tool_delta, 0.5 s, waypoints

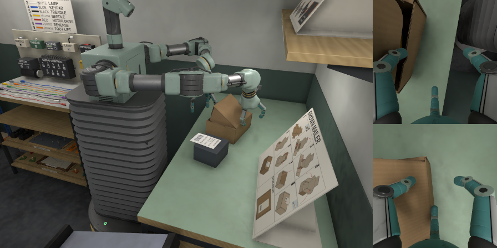R 313 540 1038, 22 91 34, 36 25 -90, 87, tips 0 -52 147, 45 26 147, -46 25 147. L 105 557 1149, 3 99 -17, -97 -1 -26, 123, tips 0 70 147, 59 -34 146, -61 -35 147. Base. Camera 645, 0 49 87, 100 -1 0

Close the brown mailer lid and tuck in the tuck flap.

R498501508497499499501t500500501i500500500m501501500 L501498500500500500506i508496498m500500500 B500500500
